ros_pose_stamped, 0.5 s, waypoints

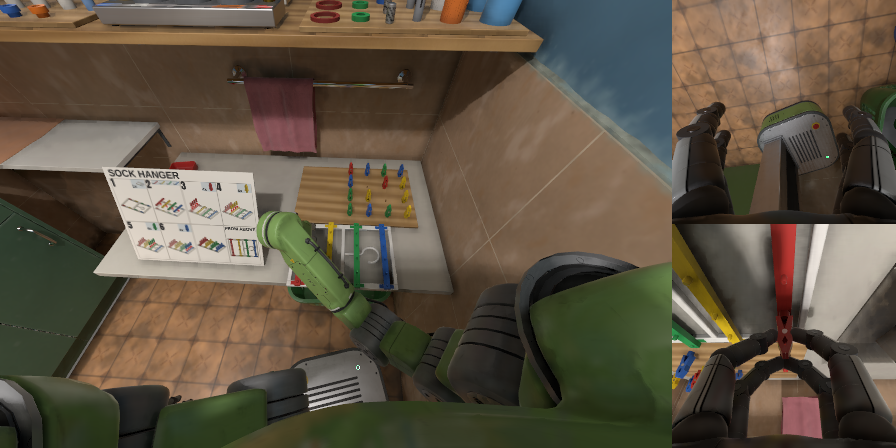R 509 14 872, 52 -13 -85, 23 97 -1, 10, tips 18 -12 146, 18 13 146, -18 5 143, -18 -6 143. L 82 440 684, 1 0 -100, 91 -42 1, 126, tips 18 74 147, 18 -74 147, -18 -74 147, -18 74 147. Base. Head -12 54. Camera 100 -14 1473, 57 -12 -81, -20 -98 0
right_pose: {position: {x: 0.5089, y: 0.0144, z: 0.8722}, orientation: {x: 0.110, y: 0.955, z: -0.036, w: 0.274}}
right_gripper: {position: 0.0095}
right_thumb: {thumb_x: 0.0178, thumb_y: -0.0122, thumb_z: 0.1459}
right_index: {index_x: 0.0184, index_y: 0.0134, index_z: 0.1457}
right_middle: {middle_x: -0.0184, middle_y: 0.0047, middle_z: 0.1433}
right_ring: {ring_x: -0.0184, ring_y: -0.0064, ring_z: 0.1433}
left_pose: {position: {x: 0.0820, y: 0.4399, z: 0.6837}, orientation: {x: 0.843, y: 0.537, z: 0.002, w: 0.002}}
left_gripper: {position: 0.1261}
left_thumb: {thumb_x: 0.0184, thumb_y: 0.0740, thumb_z: 0.1466}
left_index: {index_x: 0.0184, index_y: -0.0740, index_z: 0.1466}
left_middle: {middle_x: -0.0184, middle_y: -0.0741, middle_z: 0.1465}
left_ring: {ring_x: -0.0184, ring_y: 0.0741, ring_z: 0.1465}
base: {forward: 0.0000, left: 0.0000, turn_left: 0.000}
head: {pan: -0.202, tilt: 0.949}

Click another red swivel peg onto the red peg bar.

right_pose: {position: {x: 0.5089, y: 0.0144, z: 0.8802}, orientation: {x: 0.115, y: 0.955, z: -0.035, w: 0.271}}
right_gripper: {position: 0.0000}
right_thumb: {thumb_x: 0.0187, thumb_y: 0.0058, thumb_z: 0.1369}
right_index: {index_x: 0.0184, index_y: -0.0134, index_z: 0.1326}
right_middle: {middle_x: -0.0184, middle_y: -0.0123, middle_z: 0.1333}
right_ring: {ring_x: -0.0184, ring_y: 0.0106, ring_z: 0.1343}
left_pose: {position: {x: 0.0834, y: 0.4395, z: 0.6841}, orientation: {x: 0.843, y: 0.538, z: 0.001, w: 0.001}}
base: {forward: -0.0003, left: 0.0001, turn_left: 0.000}
